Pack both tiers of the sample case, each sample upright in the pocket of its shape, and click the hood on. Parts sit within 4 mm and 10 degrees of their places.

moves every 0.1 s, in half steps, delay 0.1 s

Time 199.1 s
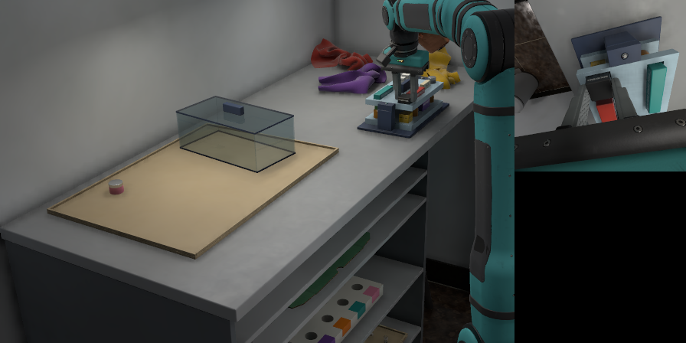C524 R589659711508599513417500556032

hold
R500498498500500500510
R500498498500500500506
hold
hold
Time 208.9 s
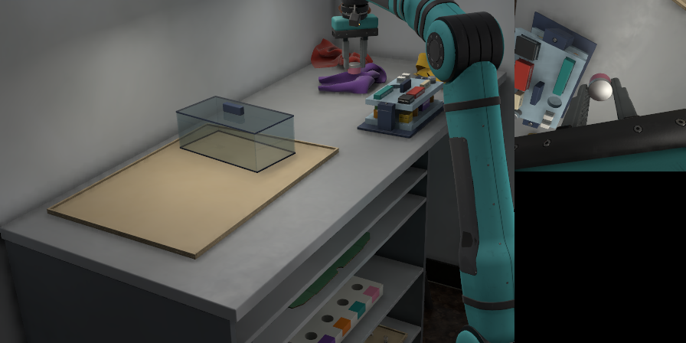C524 R564640729499600500401499488032

R644532583500488498500
R627536573500490498500
R594538554
R562534535
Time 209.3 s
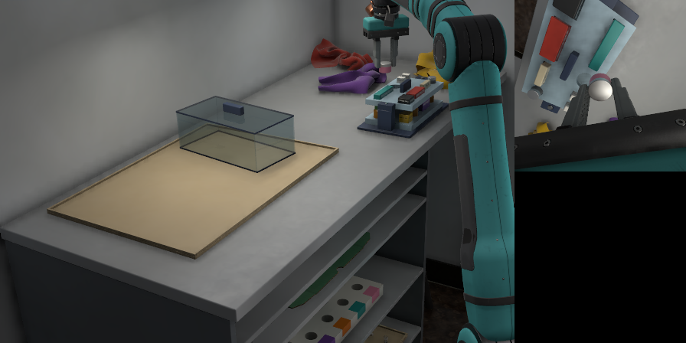C524 R584646741500600499402500482032

R532524517502498500500
R515512504502498500500
hold
hold
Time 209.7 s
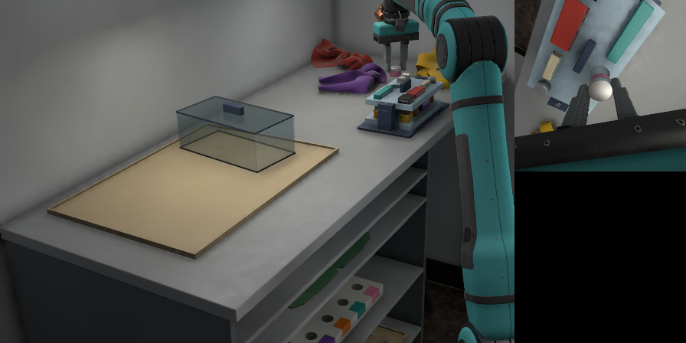C524 R588649743500600500402500481032

hold
hold
R500518498
R500538498
R500550498
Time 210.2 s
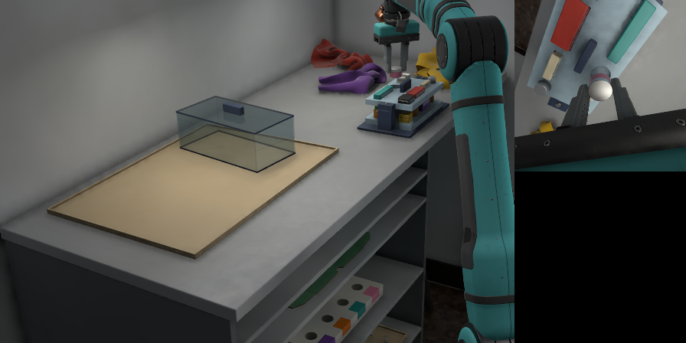C524 R588651743500600500402500481032

R502548498
R502538498
R502528496
hold
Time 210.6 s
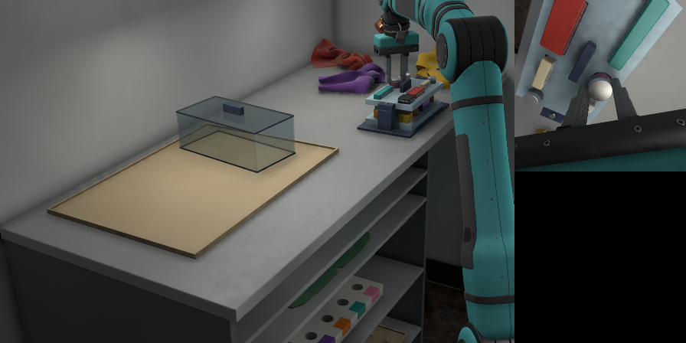C524 R588658743500600500402500481032

hold
R500500498
hold
hold
R502498498500500500510
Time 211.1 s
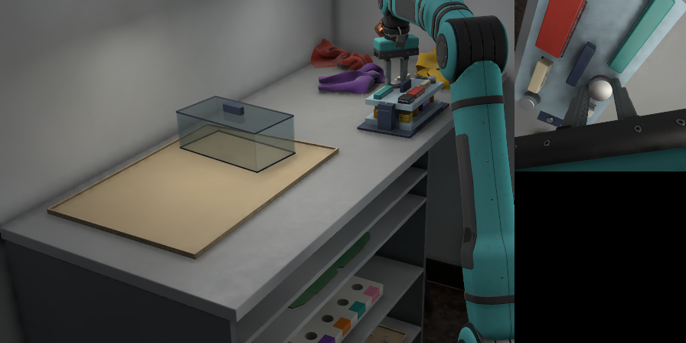C524 R588660743500600500402500481032

R502498498500500500506
hold
hold
hold
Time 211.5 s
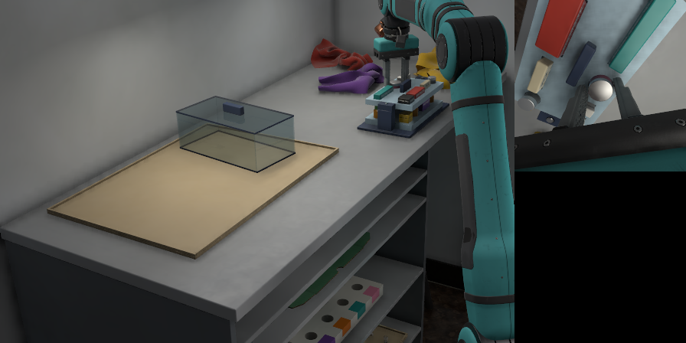C524 R588660743500600500402500481038

hold
R500484496
R498470496
R485448490500498500500
R468432479500494500500
R432428463500488500500
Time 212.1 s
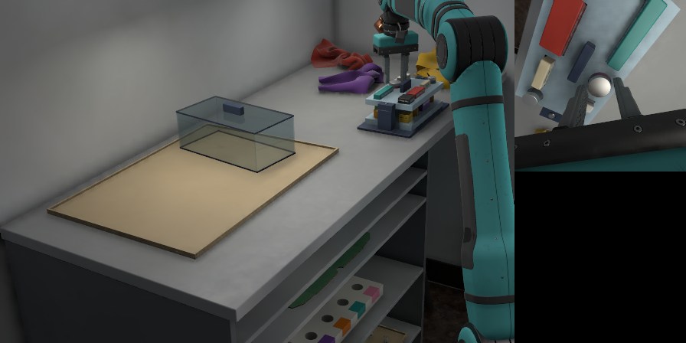C524 R586654742500600500402500481038

R397432445500482500500
R370442432500478500500
R355452423500476500500
R346464420500474500500
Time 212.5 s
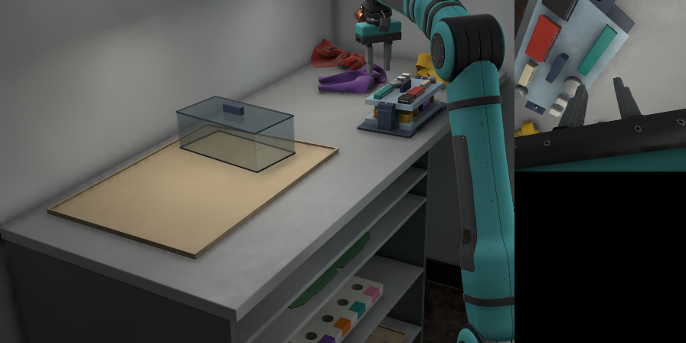C524 R572646735500600500404500472038

R344470418500474502500
R342478417500472502500
R342482417500472502500
R342486415500472502500
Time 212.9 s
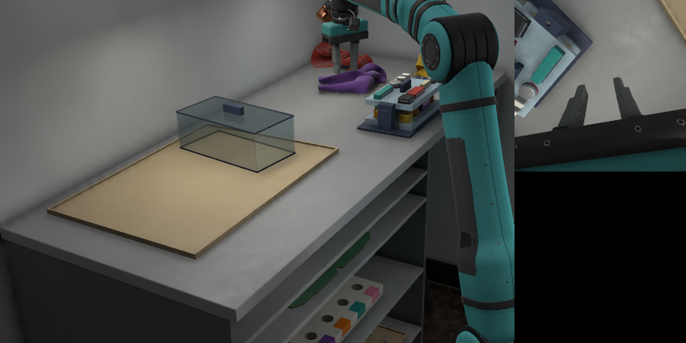C524 R549642724501600500409501460038

R340488417500474502500
R340492417500474502500
R340494417498474502500
R340498415498472500500
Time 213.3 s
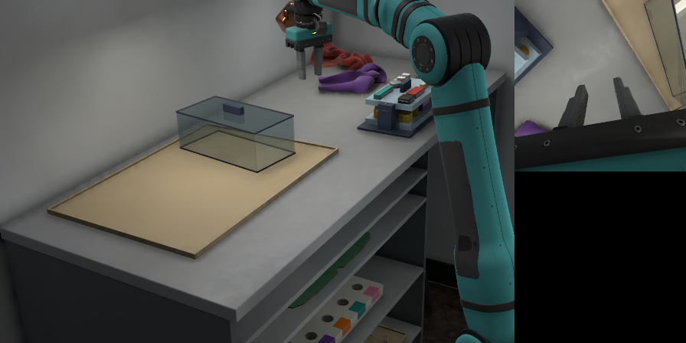C524 R522641711500600501416501446038

R340500415498472500500
R340504415500472500500
R342506417500474502500
R355510423500476502500
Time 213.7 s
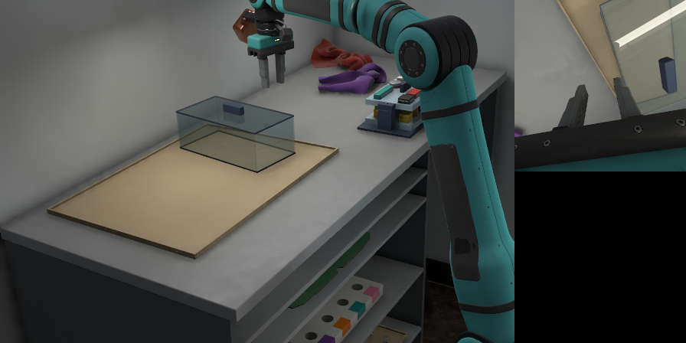C524 R498641698501600500425501434038

R372514434500478502500
R402518448498484502500
R434516463498488502500
R463512478
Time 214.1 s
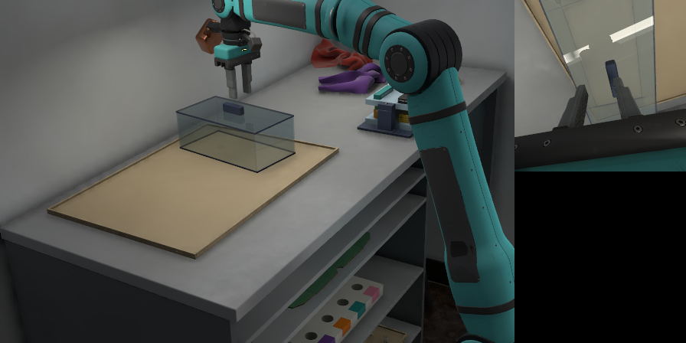C524 R482643691501600500431501427038

R483506488
hold
hold
hold
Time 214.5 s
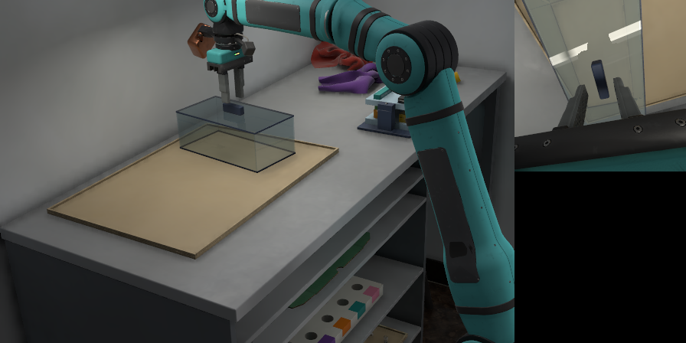C524 R479645689500600500433500426038

hold
R500512498
R500526498
R500536498
R500536496
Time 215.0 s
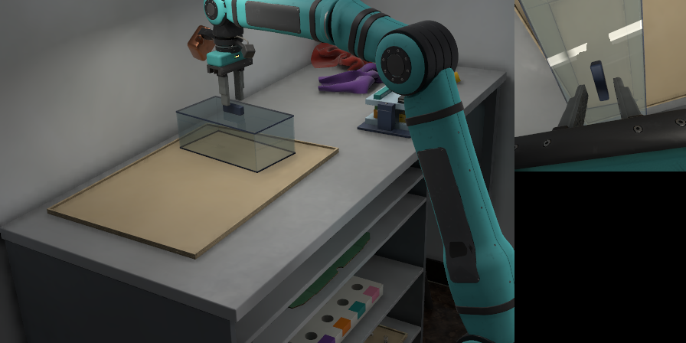C524 R479647689500600500433499426038

R502528496
R502520496
hold
hold
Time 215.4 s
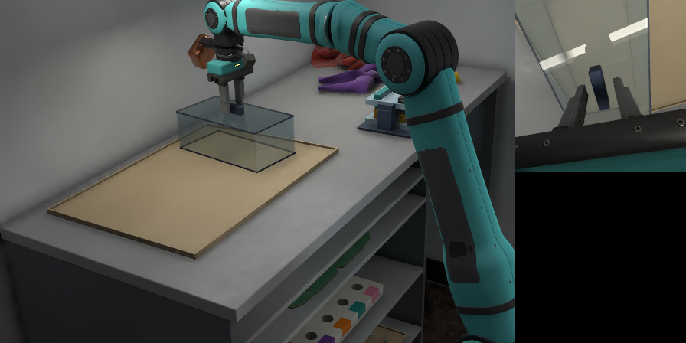C524 R479652689500600500433499426038

hold
R500498498502500500470
hold
hold
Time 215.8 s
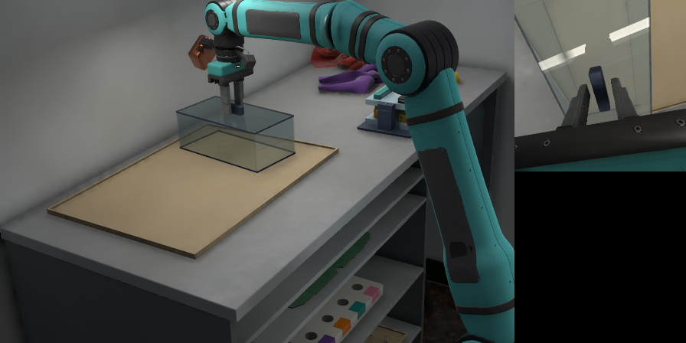C524 R479652689500600500433500426021

hold
R502498498500500500500
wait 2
R502484498
R506468499500502500500
R519436506500506500500
R540408512500514500500
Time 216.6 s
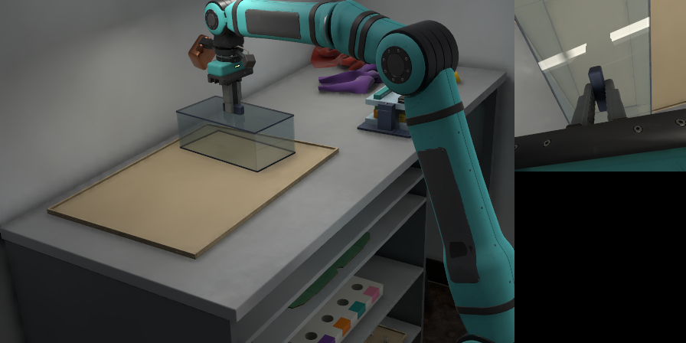C524 R479652689500600500433500426015

R571388524500526500500
R601386537500536500500
R628396548502546500500
R647410554502552500500
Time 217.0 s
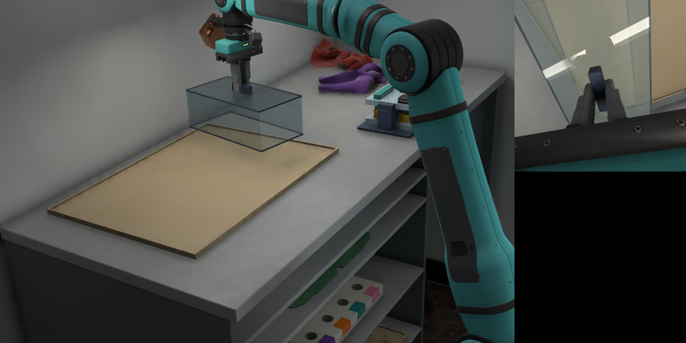C524 R487638692500600499425500434015

R657428559502556500500
R664442561500558500500
R668454564500558500500
R670462564500558498500
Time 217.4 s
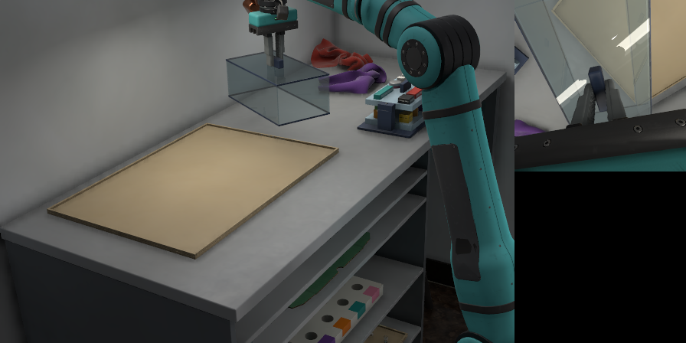C524 R512626702499600500408499460015

R670468564502560498500
R672474564502560498500
R672480566502560498500
R674486565500560498500
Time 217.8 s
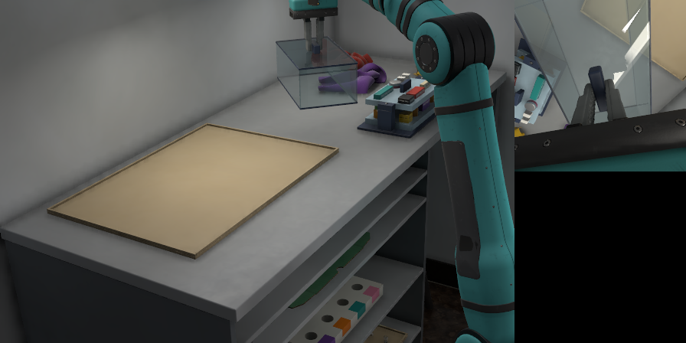C524 R537621712499600500400499491015

R672492566500560498500
R672498566500562500500
R672502566502562500500
R670508564502560500500
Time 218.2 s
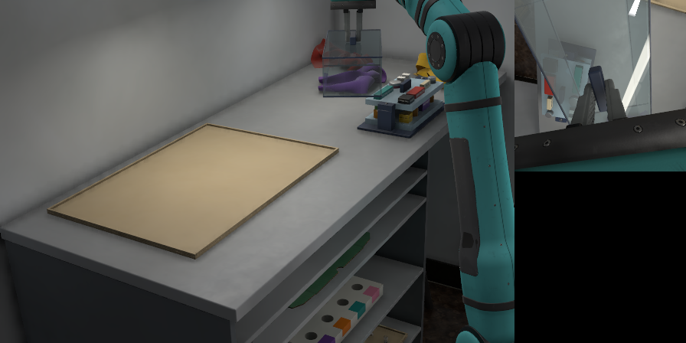C524 R563621722499600500403500522015

R659514559500556498500
R641520553500548498500
R607524541500538498500
R573522526502524498500
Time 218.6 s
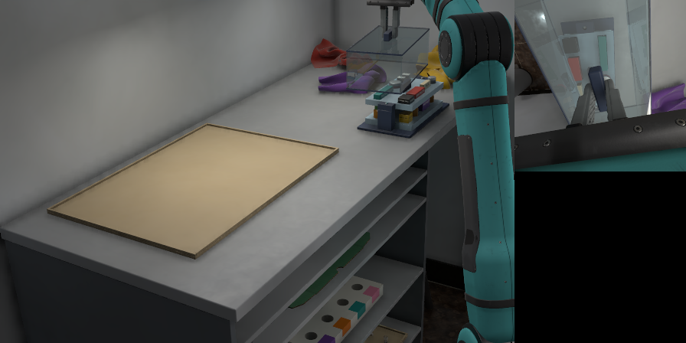C524 R583623730499600500412500547015

R542516514502514498500
hold
R508500501500502500500
hold
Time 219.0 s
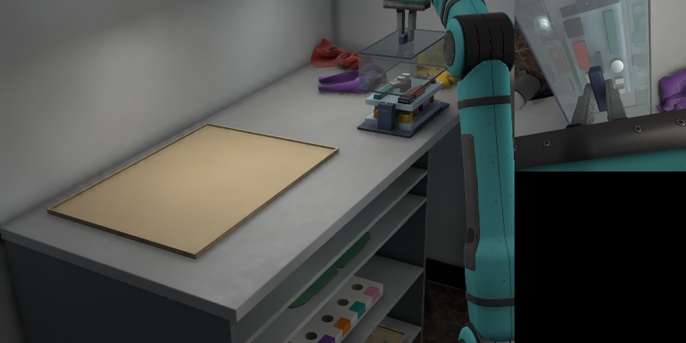C524 R593626734500600500417500556015

hold
hold
R500500496
R500508496
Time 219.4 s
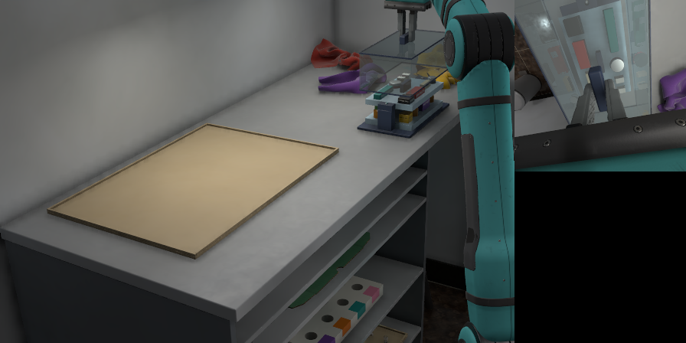C524 R593626734500600500417500556015

R500536496
R500566496
R502586498
R502590498
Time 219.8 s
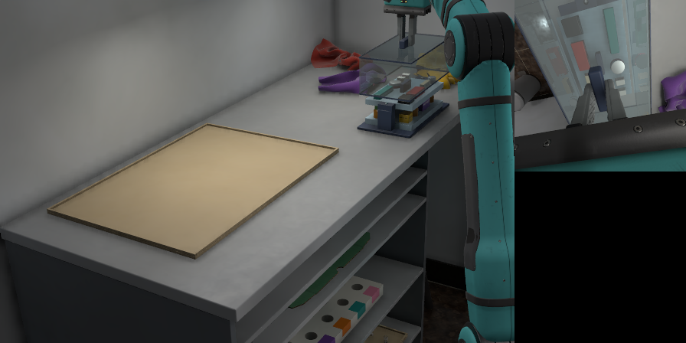C524 R593633734500600500417500556015

R502578496
R502562496
R500546496
R500534496
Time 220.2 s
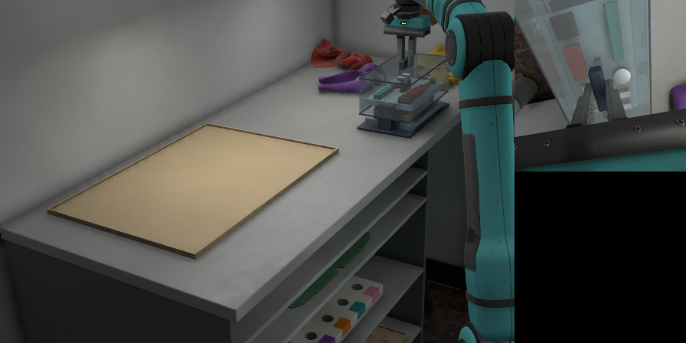C524 R593644734500600500417500556015

R500520496
hold
hold
hold
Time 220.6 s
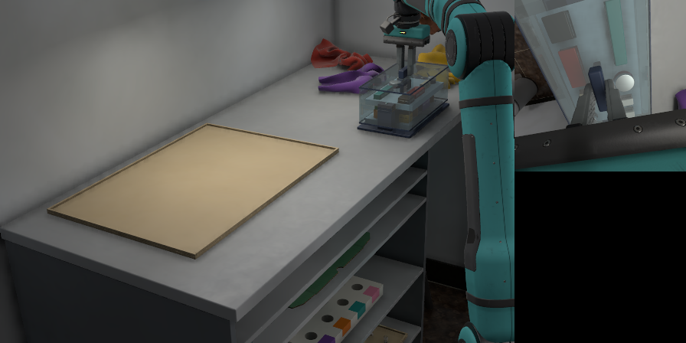C524 R593649734500600500417500556015

hold
R502502498
R502510498
R502518498
R502520498
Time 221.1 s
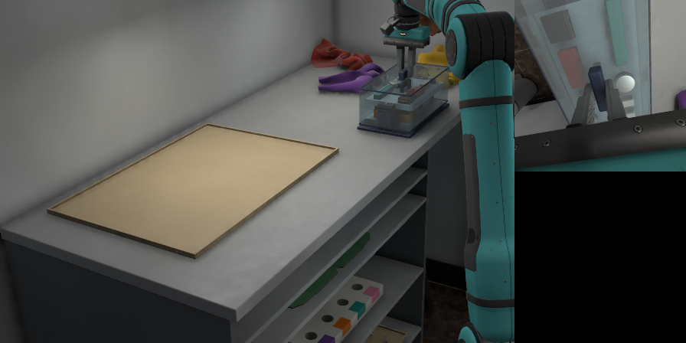C524 R593650734500600500417500556015

R502520496
R500524498
R500526498
hold
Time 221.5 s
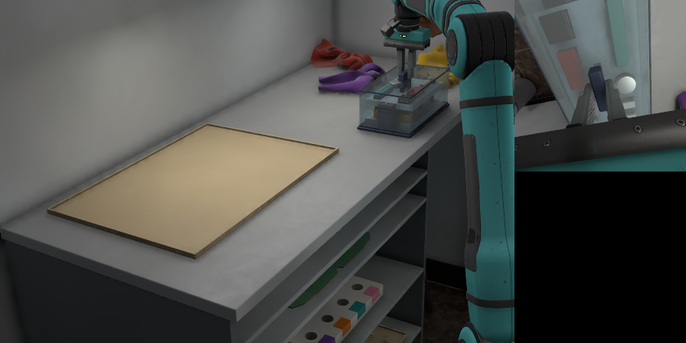C524 R593651734500600501417500556016

hold
hold
R502514498
R502504498
R502496496
R502488496
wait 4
R500490496
R500496496500500500524
